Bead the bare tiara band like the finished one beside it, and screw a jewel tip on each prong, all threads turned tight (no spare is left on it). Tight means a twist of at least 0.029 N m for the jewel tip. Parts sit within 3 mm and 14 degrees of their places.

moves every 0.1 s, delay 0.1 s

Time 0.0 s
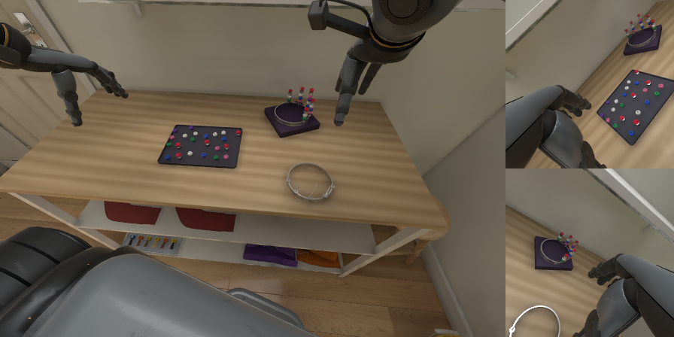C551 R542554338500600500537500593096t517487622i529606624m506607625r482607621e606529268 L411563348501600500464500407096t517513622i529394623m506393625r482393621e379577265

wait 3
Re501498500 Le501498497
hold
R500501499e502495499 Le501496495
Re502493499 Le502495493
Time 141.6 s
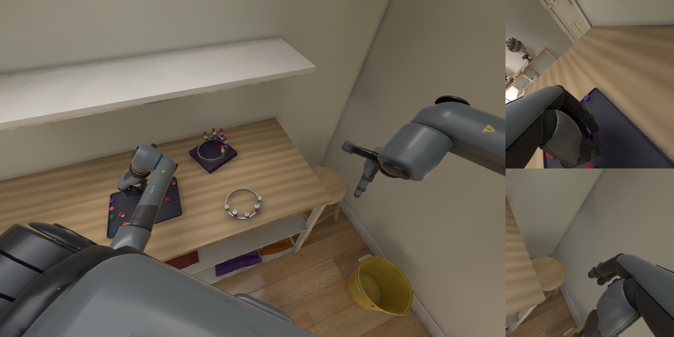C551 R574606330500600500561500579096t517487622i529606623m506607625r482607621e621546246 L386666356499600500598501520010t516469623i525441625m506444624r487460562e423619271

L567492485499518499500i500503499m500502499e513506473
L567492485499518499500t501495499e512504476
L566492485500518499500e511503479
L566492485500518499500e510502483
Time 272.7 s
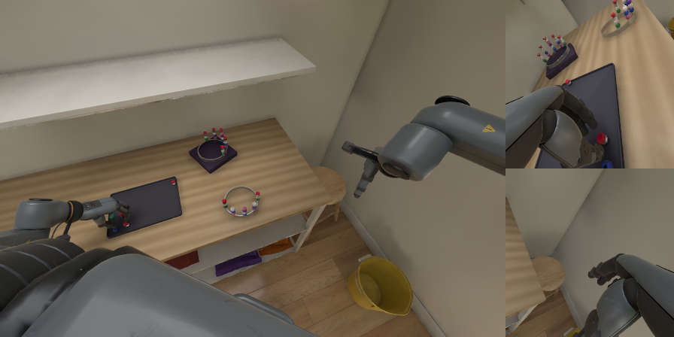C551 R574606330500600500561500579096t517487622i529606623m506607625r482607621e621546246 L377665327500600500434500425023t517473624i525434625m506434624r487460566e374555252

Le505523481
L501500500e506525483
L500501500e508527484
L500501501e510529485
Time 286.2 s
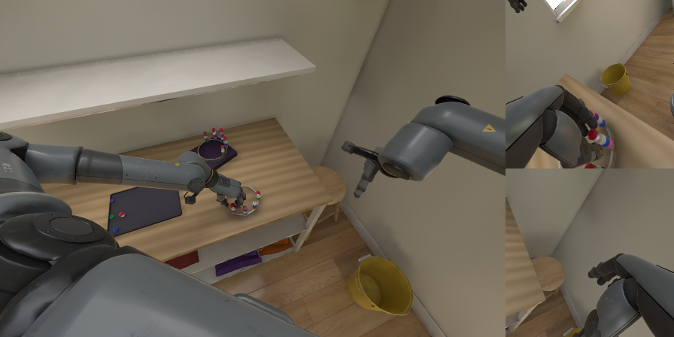C551 R574606330500600500561500579096t517487622i529606623m506607625r482607621e621546246 L478657339499600499400499490021t516472624i525434624m506435625r487459566e390560303

L501499498501467499500
L500499499501462500500
L500499500501458500500
L500500501502453500500
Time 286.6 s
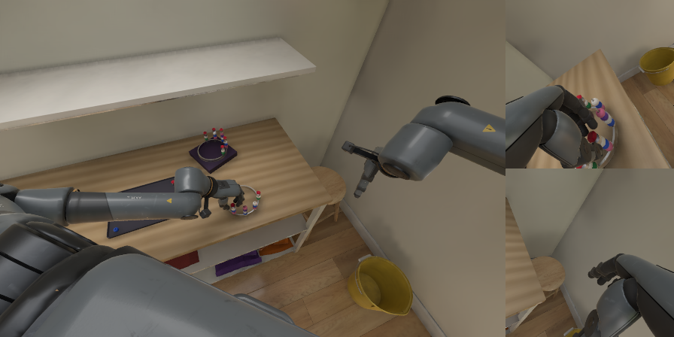C551 R574606330500600500561500579096t517487622i529606623m506607625r482607621e621546246 L478657338500600498419499441021t516472624i525435624m506435625r487460566e385574287

L499499501502449501500
L498498500501447501500e535560460
L499499500501447501500
L500502500500447501500
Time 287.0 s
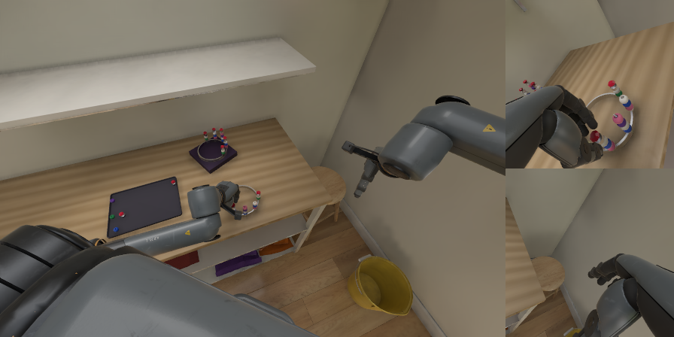C551 R574606330500600500561500579096t517487622i529606623m506607625r482607621e621546246 L477657338501600499483500401021t516472624i525435624m506435625r487460566e394600267

L501503500500449501500e557541489
L502504498500455501500
L502505498500465501500
L501504499500480501500
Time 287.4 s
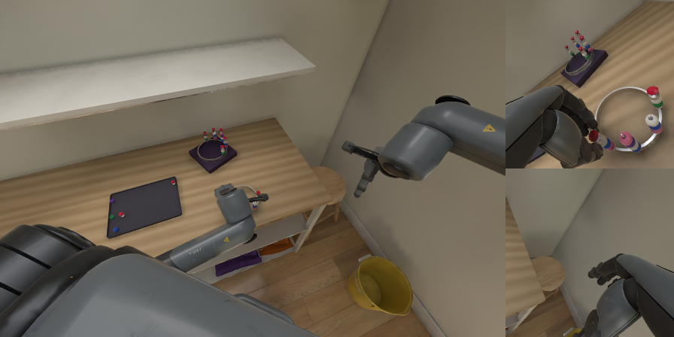C551 R574606330500600500561500579096t517487622i529606623m506607625r482607621e621546246 L477659337501600500552499414021t516472624i525435624m506435625r487460566e416618260

L500502499500493501500
L500500500
hold
hold
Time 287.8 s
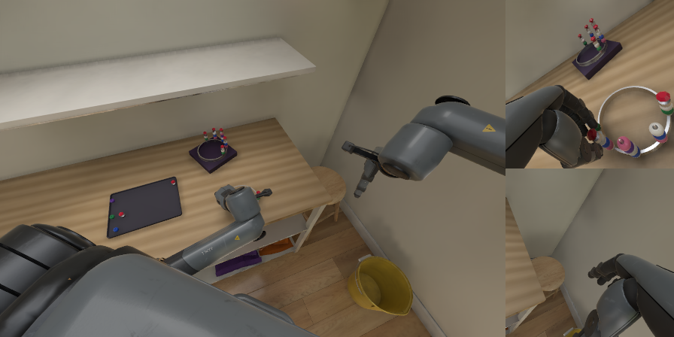C551 R574606330500600500561500579096t517487622i529606623m506607625r482607621e621546246 L477659337500600500561500421021t516472624i525435624m506435625r487460566e423621260

hold
L501500501t500493499i500504500m500506499
L501499501
L501500501i500504500m500505500
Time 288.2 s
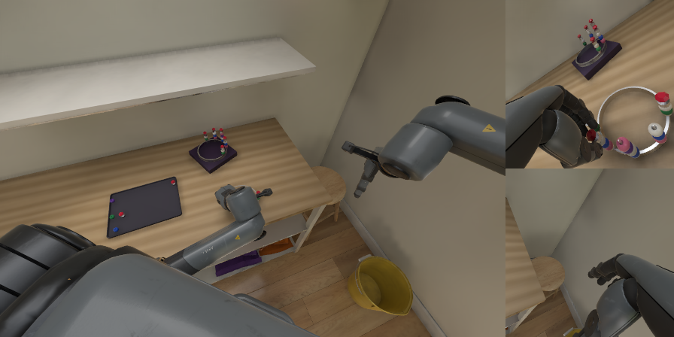C551 R574606330500600500561500579096t517487622i529606623m506607625r482607621e621546246 L478659337500600500561500421016t516469624i525436625m506438624r487460566e423621260

Lt501498500i500505500m500504500
Lt501502500m500504500
Li500501500m500505500
Lt500498500i500501500m500500499
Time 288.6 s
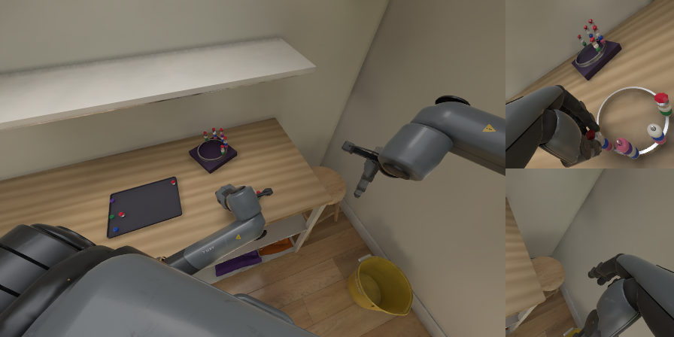C551 R574606330500600500561500579096t517487622i529606623m506607625r482607621e621546246 L478659337500600500561500421010t517468624i525440625m506443625r487460566e424621261

L500500500500502500500t500492498i500502499m500500499r500500499
L500501500500514500500t501490498i500504499m500500499r500500497e480492503
L499501500500529500500t501495499i500502499
L498501500500541500500t501495499i500503499r500500497
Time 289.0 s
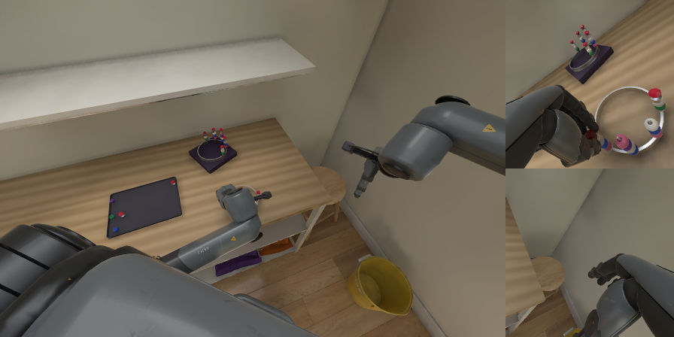C551 R574606330500600500561500579096t517487622i529606623m506607625r482607621e621546246 L478660337500600500548500413007t517465623i525441625m506443624r487459564e420619261

L498501501500548500500t500494498m500502499r500500497
L499501501500552500500t500493498i500504499m500502499e446456517
L499502501500553500500t500492498m500503499r500500497
L500502501499552500500t501491497i500505498
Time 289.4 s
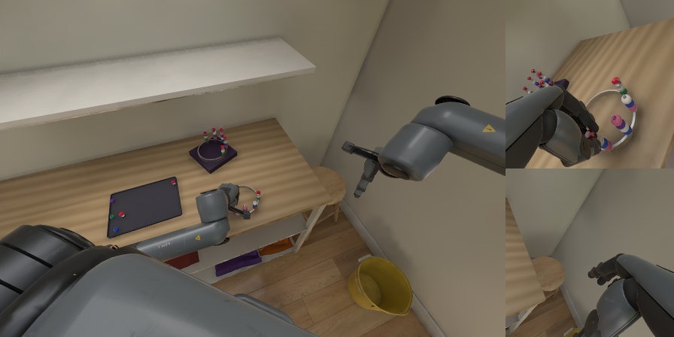C551 R574606330500600500561499579096t517487622i529606623m506607625r482607621e621546246 L478660338499600500477500403007t517465623i525441624m506443624r487459561e399605266

L500502500499552499500r500499497
L500502500499549499500i500504499
L500502500499545499500r500499498
L499502501499540500500
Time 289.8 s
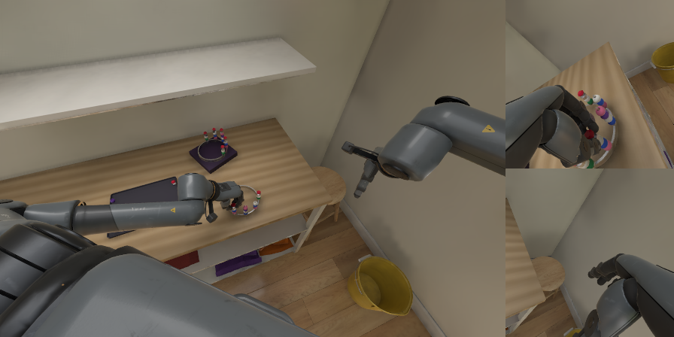C551 R575606330500600500561499579096t517487622i529606623m506607625r482607621e621546246 L479659338499600500416499445006t517465623i525441624m506443624r487459558e386581283

L498502502500534500500
L498502502500530500500r500499499
L498502503500530501500
L498503503499533501500
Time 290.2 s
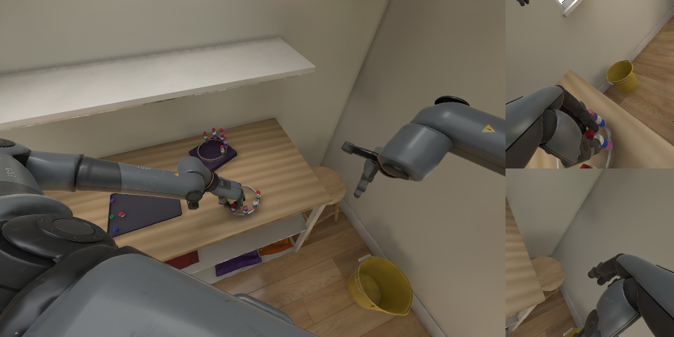C551 R574606330500600500561499579096t517487622i529606623m506607625r482607621e621546246 L478659339499600501400499493006t517464623i525441625m506443624r487458557e389562302

L500503500499536500500
L500502500499540500500
L501502499499546501500
L501502499499548501500t499492498i500506498
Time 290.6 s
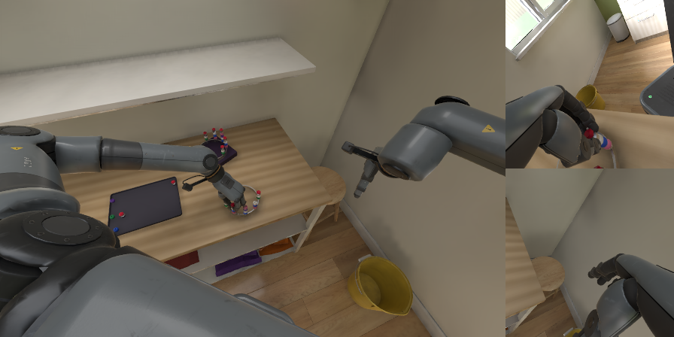C551 R574606330500600500561499579096t517487622i529606623m506607625r482607621e621546246 L479659339500600501413499548006t517464623i525441625m506443624r486457557e396564309

L501502499499543500500
L501501499499532500500
L501501499499516501500
hold
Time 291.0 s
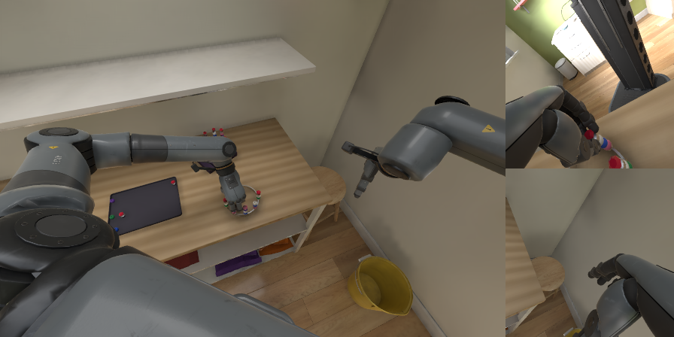C551 R574606330500600500561500579096t517487622i529606623m506607625r482607621e621546246 L479659338500600500451500587006t516465623i525442624m506443624r486457557e406570316

hold
L500501499500501500500t501492498i500503499
Lt501497499i500501499m500501499
Lt500501500i500499500m500499500
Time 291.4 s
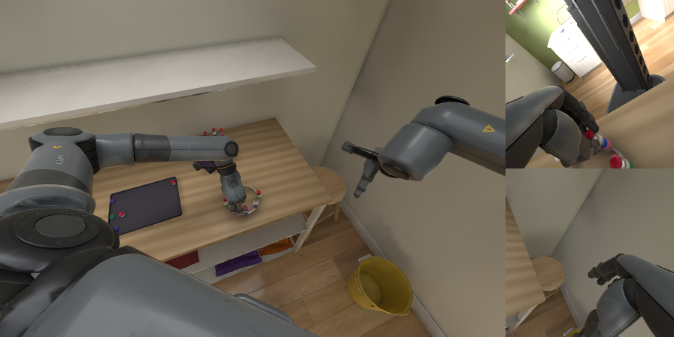C551 R574606330500600500561500579096t517487622i529606623m506607625r482607621e621546246 L479659338500600500453500588007t516465623i525442624m506443624r486457557e407571317

L500500500500497500500i500499500
L500499500500485500500t500502500i500498500m500498500
L500497500500470500500t500502500i500498500m500497500
L499496501500458500500t500504500i500496500m500495500
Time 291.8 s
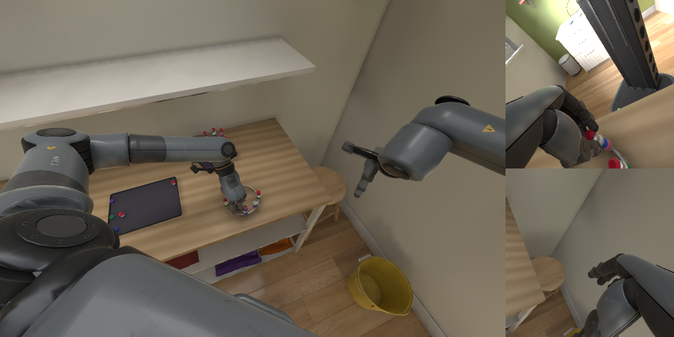C551 R574606330500600500561500579096t517487622i529606623m506607625r482607621e621546246 L479658338500600500439500579011t516468623i525439624m506441624r486457557e405570316

L499496501500451500500t500503500i500496500e473479480
L499497500501455500500i500498500e478477483
L499498500501461499500r500500501
L500499500501465499500m500499500
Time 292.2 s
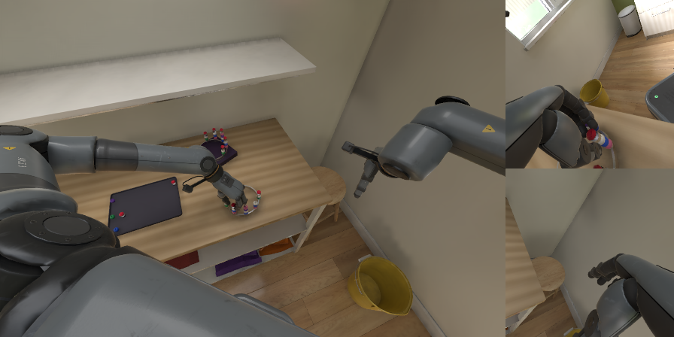C551 R575606330500600500561500579096t517487622i529606623m506607625r482607621e621546246 L479657339499600500403499524018t516471623i525435624m506437624r486457557e395562308

L501499500500468499500e486500482
L502499498500470499500e485514476
L501500498500471499500r500501502e485527469
L501499498501469499500t501500500i500499500m500499500r500501505
